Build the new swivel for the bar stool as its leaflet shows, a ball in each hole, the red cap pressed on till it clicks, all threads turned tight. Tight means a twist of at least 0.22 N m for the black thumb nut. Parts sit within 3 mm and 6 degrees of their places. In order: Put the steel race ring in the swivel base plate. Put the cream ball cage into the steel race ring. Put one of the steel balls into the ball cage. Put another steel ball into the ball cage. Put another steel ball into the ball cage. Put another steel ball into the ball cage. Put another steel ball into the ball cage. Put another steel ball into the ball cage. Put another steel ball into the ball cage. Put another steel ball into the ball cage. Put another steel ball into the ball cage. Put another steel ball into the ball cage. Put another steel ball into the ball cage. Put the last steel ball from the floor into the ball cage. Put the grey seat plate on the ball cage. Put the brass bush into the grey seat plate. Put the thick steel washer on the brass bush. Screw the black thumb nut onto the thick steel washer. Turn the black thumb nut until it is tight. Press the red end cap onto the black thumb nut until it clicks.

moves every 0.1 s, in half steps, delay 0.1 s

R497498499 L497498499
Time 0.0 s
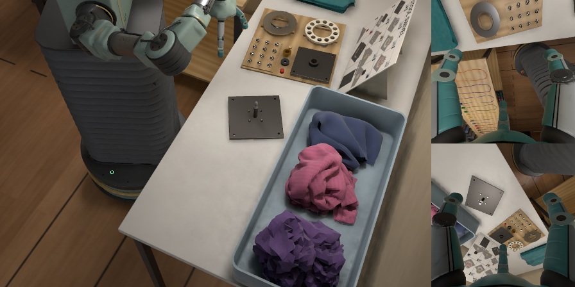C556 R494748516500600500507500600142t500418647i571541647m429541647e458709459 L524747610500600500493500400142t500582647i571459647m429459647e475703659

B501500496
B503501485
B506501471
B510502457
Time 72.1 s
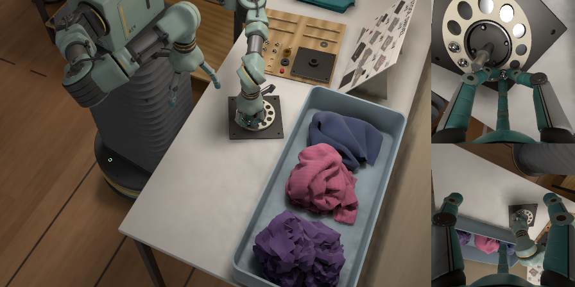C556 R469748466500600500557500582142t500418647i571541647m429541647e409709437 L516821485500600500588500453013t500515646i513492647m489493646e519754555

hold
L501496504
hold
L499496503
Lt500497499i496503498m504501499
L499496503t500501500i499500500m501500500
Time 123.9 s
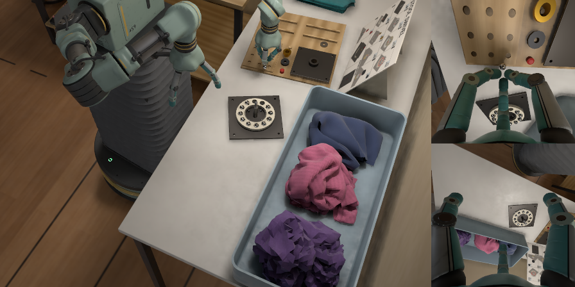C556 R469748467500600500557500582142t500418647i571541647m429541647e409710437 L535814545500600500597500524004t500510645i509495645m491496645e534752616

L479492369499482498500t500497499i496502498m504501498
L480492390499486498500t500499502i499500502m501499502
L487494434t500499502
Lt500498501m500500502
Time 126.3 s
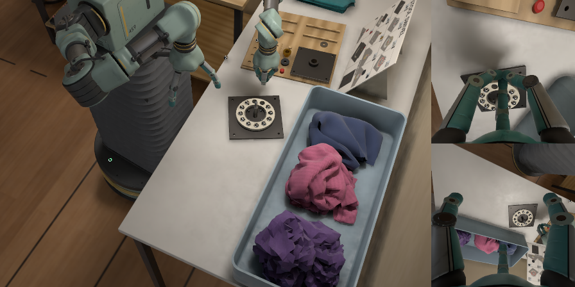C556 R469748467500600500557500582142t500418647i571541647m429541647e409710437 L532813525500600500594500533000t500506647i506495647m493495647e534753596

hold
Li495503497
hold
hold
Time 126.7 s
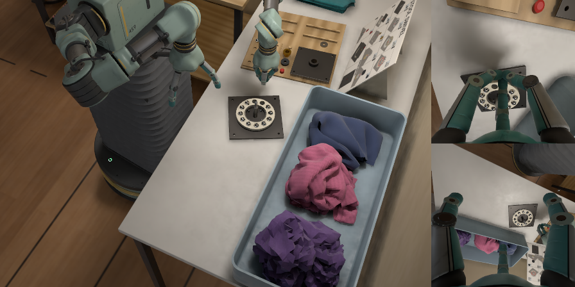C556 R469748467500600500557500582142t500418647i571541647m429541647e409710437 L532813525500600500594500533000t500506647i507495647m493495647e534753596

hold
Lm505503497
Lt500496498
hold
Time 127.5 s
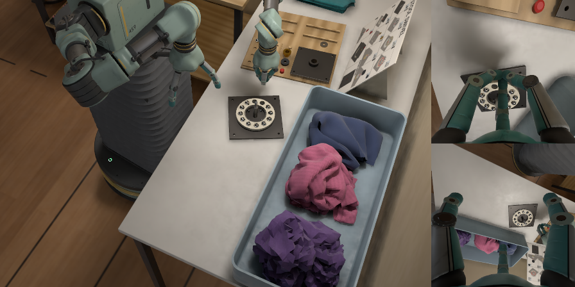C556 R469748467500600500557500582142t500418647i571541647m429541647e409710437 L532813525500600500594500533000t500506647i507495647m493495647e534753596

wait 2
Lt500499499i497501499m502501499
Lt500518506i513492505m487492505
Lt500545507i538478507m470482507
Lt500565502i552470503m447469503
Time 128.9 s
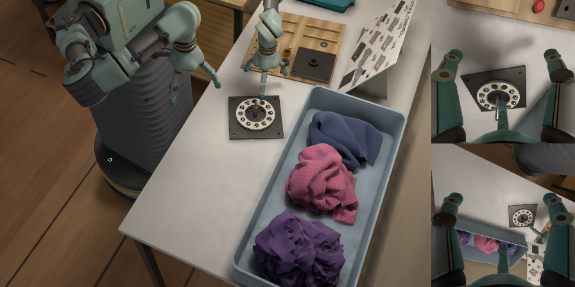C556 R469748467500600500557500582142t500418647i571541647m429541647e409710437 L532813525500600500594500533142t500580647i569460647m431460647e534753596

L498446508t500489500i490506500m509505500
L499420523t500494499i491505499m508505499
L498408547t500495500i490506500m509505500
L498410574t500495500i490506500m509505500
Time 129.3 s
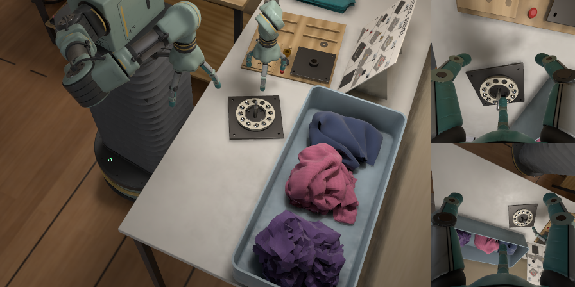C556 R469748466500600500557500582142t500418647i571541647m429541647e409710437 L532801528500600500594500533115t500566647i556468647m443467647e535746599

L496424597t500494500i490506500m510506500
L499440612t500493500i490506500m510505500
L498454618t500492500i490506500m509505500
L498464618t500492500i490506499m510506500
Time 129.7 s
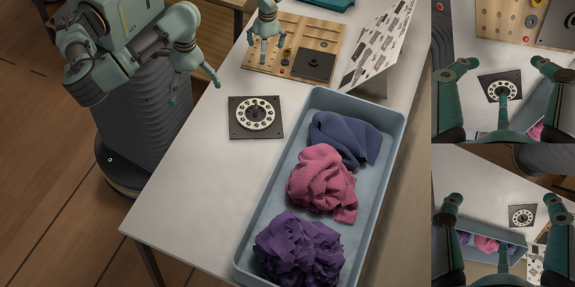C556 R469748467500600500557500582142t500418647i571541647m429541647e409710437 L532790546501600500594500533092t500559647i544474647m454473647e534739617

L497480616t500492499i490506494m510506496
L498502618501498502500t500492500i490506491m510506493
L498522618t500492500i489507488m510506489
L497536620t500489495i490506491m510506489
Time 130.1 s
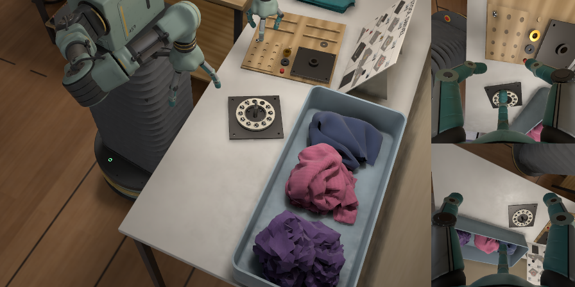C556 R469748467500600500557500582142t500418647i571541647m429541647e409710437 L532789564500600500594500533069t500550647i533481640m465480642e531738632

L496552612t500488492i490505494m510506492
L497570599t500488489i492505498m509505496
L497588577t500487490i495503499m507504499
L498602554t500490493i497502499
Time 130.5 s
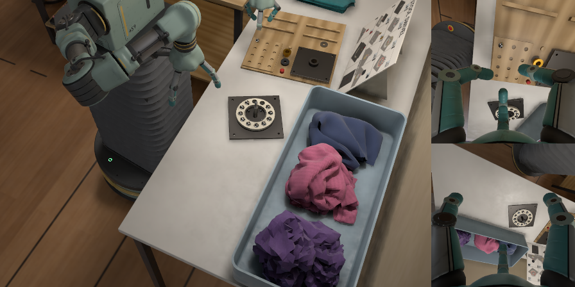C556 R469748467500600500557500582142t500418647i571541647m429541647e409710437 L532801585500600500594500534040t500534636i521488633m478487633e521744655

L498602533t500492497i498501500
L497592517t500495499
L496568508t500495500
L497546502t500507502i498501499m502501499
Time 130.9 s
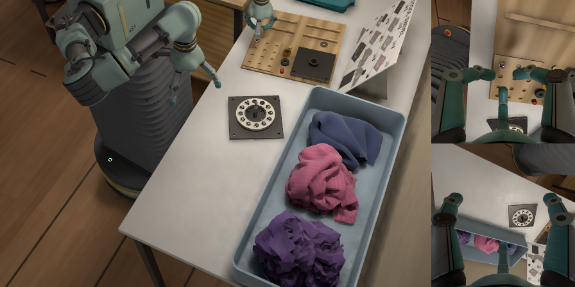C556 R470748467500600500557500582142t500418647i571541647m429541647e409710437 L532818589499600500594501533031t500525633i520489633m480488633e519750658

L497526499t500498500i500499500m501500500
Li500499500
Li501500500
Lt500497499
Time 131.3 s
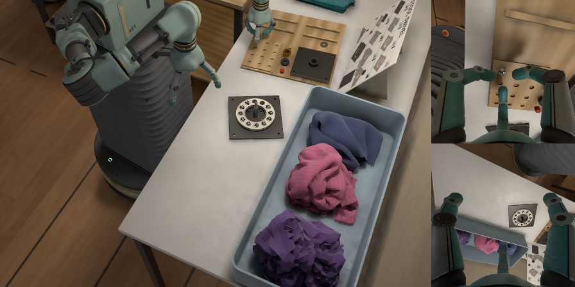C556 R469748467500600500557500582142t500418647i571541647m429541647e409710437 L532822589500600500594500534029t500523633i519489632m481488633e519751658

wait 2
L498498501
L497502502
L497506502
L497510502
L498510501
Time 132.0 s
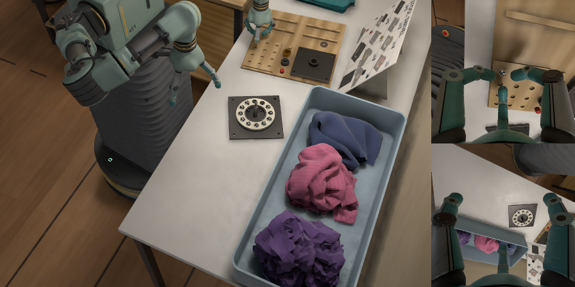C556 R469748467500600500557500582142t500418647i571541647m429541647e409710437 L532823590500600500594500534029t500523632i520489632m481488633e519752658

L498512501
L497512499
L497512499
L497510499
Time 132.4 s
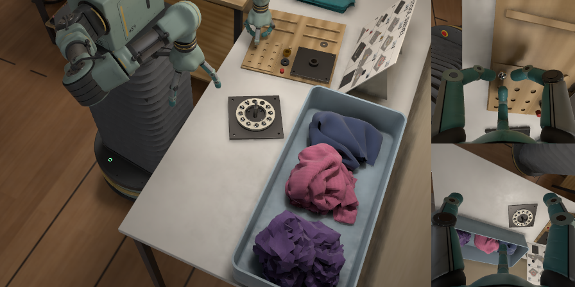C556 R469748467500600500557500582142t500418647i571541647m429541647e409710437 L532825590500600500594500534029t500523632i520489632m481488633e519753658

L497510499
L497510499
L497510499
L498510501
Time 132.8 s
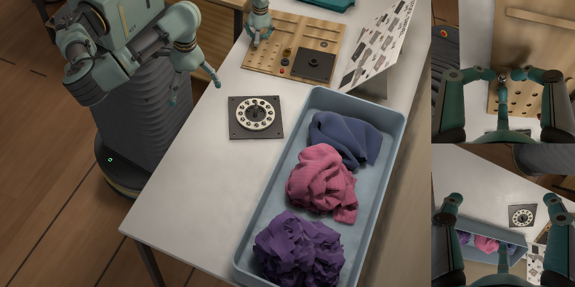C556 R469748467500600500557500582142t500418647i571541647m429541647e409710437 L532828590500600500594500534029t500523632i520489632m481488633e519754657

L498508501
L500506500
L499504498
L497504499
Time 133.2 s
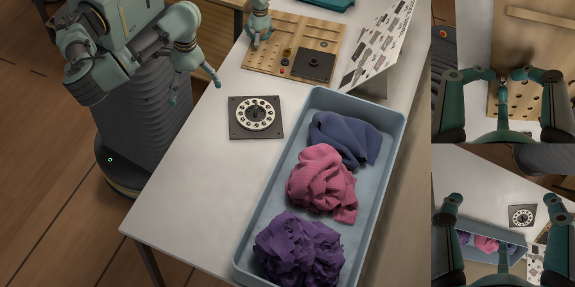C556 R469748467500600500557500582142t500418647i571541647m429541647e409710437 L532829590500600500594500534029t500523632i520489632m481488633e519754657

L497498499
Li500499501m499501501
hold
Lt500500501m498500501
hold
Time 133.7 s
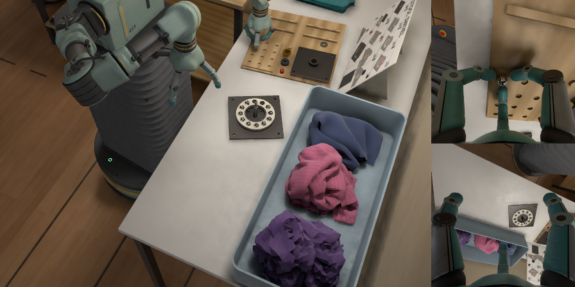C556 R469748467500600500557500582142t500418647i571541647m429541647e409710437 L532829590500600500594500534028t500522633i519489633m481489633e519754657

hold
L498498501t500499500i499500500m500501500
Lt500495500i496502500m504502500
hold
Li496503500m504502500
Lt500496500i496503500m504502500
Li496502500m504502500
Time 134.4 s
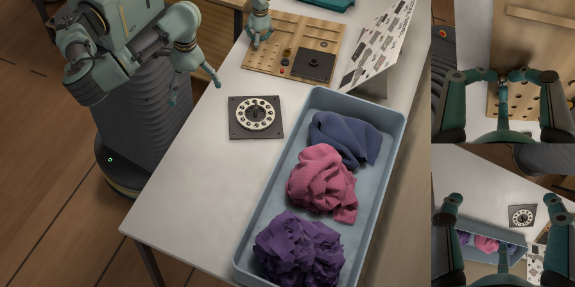C556 R469748467500600500557500582142t500418647i571541647m429541647e409710437 L532829590500600500594500534020t500517632i516491633m484491632e519754657

Lt500497500i496502500m504502500
Lt500501500i499500500m501500500
Lt500499499i497501498m503502498
Lt500497497i495503496m506503496
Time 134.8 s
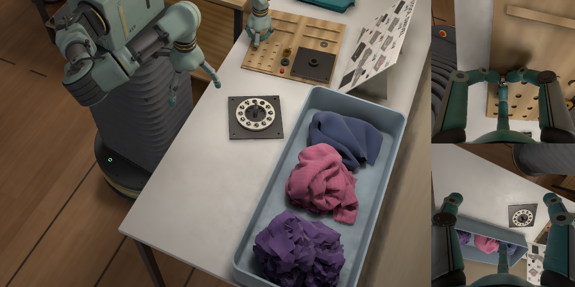C556 R469748467500600500557500582142t500418647i571541647m429541647e409710437 L532829590500600500594500534015t500516633i513493633m486492633e519754657

Lt500496497i494503495m506504495
L497496499i494503496m506503496
L497492499
L497486499i495503497
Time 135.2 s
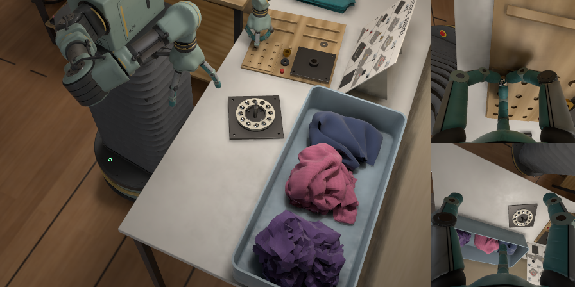C556 R470748467500600500557500582142t500418647i571541647m429541647e409710437 L532830590500600500594500534013t500515631i513493631m487493632e519754657

L497480499
L497480499
L497484499t500498499i496502498m504502498
L498490501
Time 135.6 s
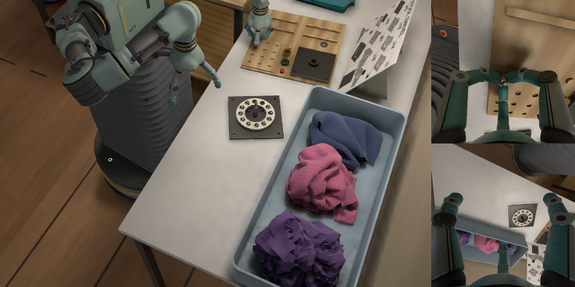C556 R469748467500600500557500582142t500418647i571541647m429541647e409710437 L532827590500600500594500534013t500515631i513493631m487493632e519753658

Li497501498
hold
Li497501498
hold
L497496499
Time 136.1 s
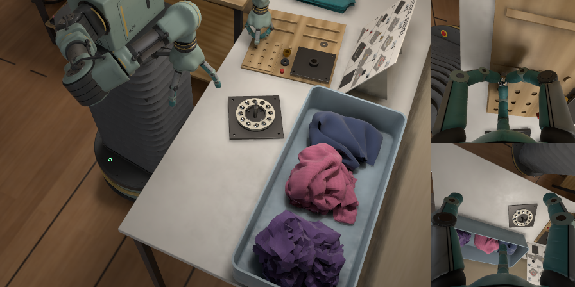C556 R470748467500600500557500582142t500418647i571541647m429541647e409710437 L532826590500600500594500534014t500515632i513493632m487493632e519753658

L498486497
L497470492
L496456466
L495450433500498500500
L494458400500496500500
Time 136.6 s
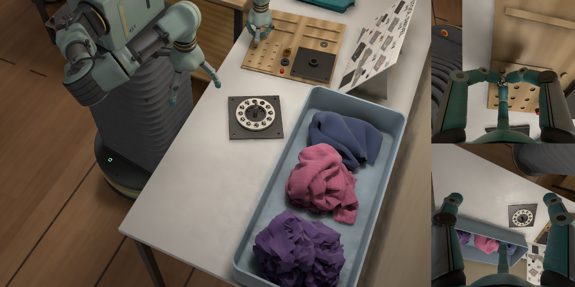C556 R469748467500600500557500582142t500418647i571541647m429541647e409710437 L532822587500600500594500534014t500515632i513493632m487493632e521752654

L494470378
L495484368502496499500
L494490364
L494492364499496498500
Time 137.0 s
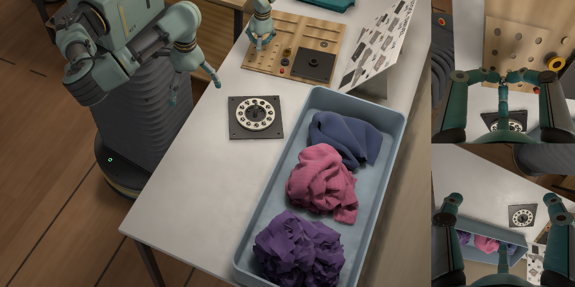C556 R470748467500600500557500582142t500418647i571541647m429541647e409710437 L532817566500600501593500536014t500515632i513493632m487493632e530754633

L494492364
L492492365499496498500
L492492365
L492492365500496500500
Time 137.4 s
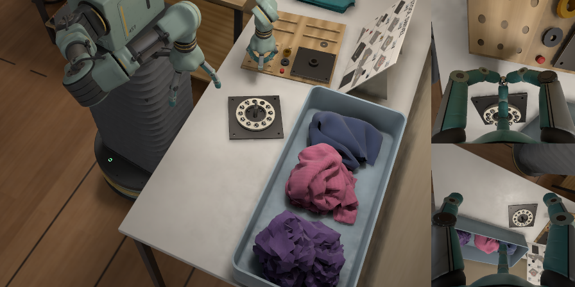C556 R469748467500600500557500582142t500418647i571541647m429541647e409710437 L531816542500600500593500538014t500515632i513493632m487493632e534755609

L494494366
L495502372497496499500
L495514382i496502498m505503497
L496528409i495503497
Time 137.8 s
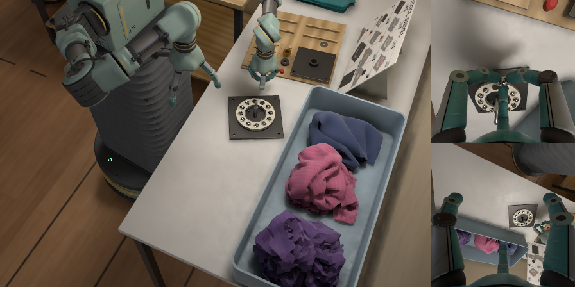C556 R469748467500600500557500582142t500418647i571541647m429541647e409710437 L530816518500600500592500540014t500515632i513493632m487493632e532756586

L495538443t500497498m506504496
L498540475
L500532493
L500520500
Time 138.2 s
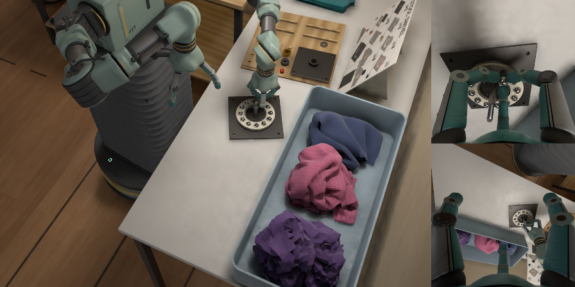C556 R469748466500600500557500582142t500418647i571541647m429541647e409710437 L530823508500600500592500540013t500515632i513494632m487493632e529760578

L499508503
hold
hold
hold
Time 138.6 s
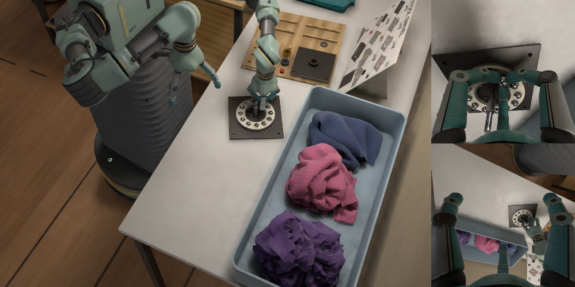C556 R469748467500600500557500582142t500418647i571541647m429541647e409710437 L530825508500600500592500540013t500515632i513494632m487493632e529761578

hold
hold
L498498504
L499498506
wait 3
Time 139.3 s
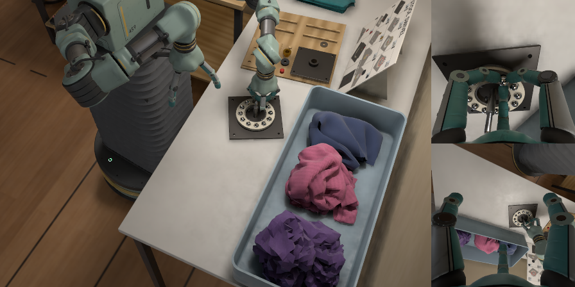C556 R469748467500600500557500582142t500418647i571541647m429541647e409710437 L530825508500600500592500540013t500515632i513494632m487493632e529761579

Lt500498499i496501498m504502497
Lt500499500i499500500m501501500
Lt500501500i501500500m499500500
Lt500502500i502499500m498499500
Lt500504499i503498499m497498499
Lt500505500i504497500m496498500
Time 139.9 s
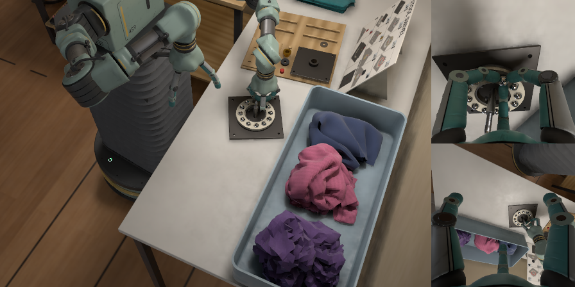C556 R469748467500600500557500582142t500418647i571541647m429541647e409710437 L530825508500600500592500540017t500517632i514493632m485492632e529761579

Lt500505500i504497500m496497500
Lt500503501
Li502498501
hold
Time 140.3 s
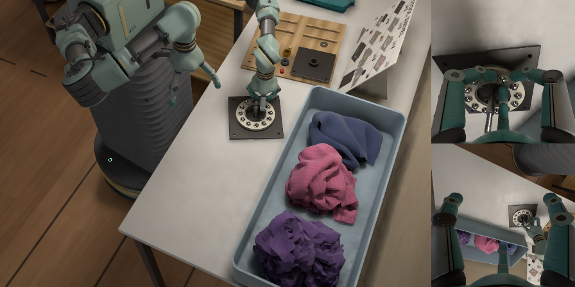C556 R469748467500600500557500582142t500418647i571541647m429541647e409710437 L530825508500600500592500540027t500522632i518490632m481489632e529761579

hold
L498494501
L498488501
L498474501
L499456503
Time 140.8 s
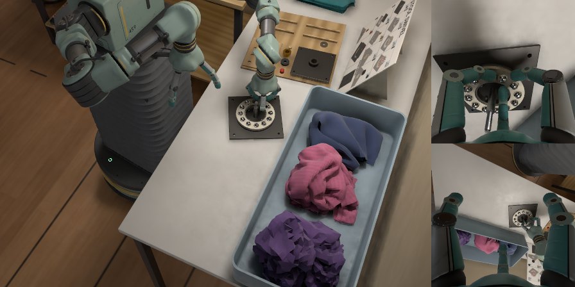C556 R469748467500600500557500582142t500418647i571541647m429541647e409710437 L530824508500600500592500540028t500522633i519489633m481489632e529760579

L499424503500498500500
L499398503
L498388501
L498396501
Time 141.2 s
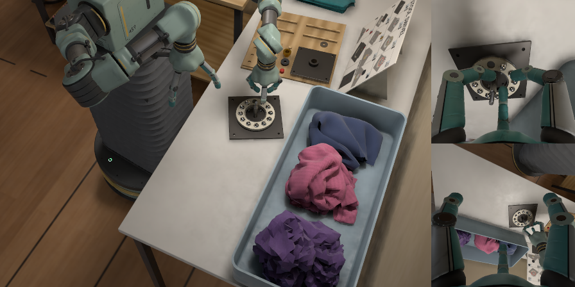C556 R469748467500600500557500582142t500418647i571541647m429541647e409710437 L530811508500600500591500541028t500522633i519489633m481489632e530754579

L498422501
L498446501
L499472503
hold
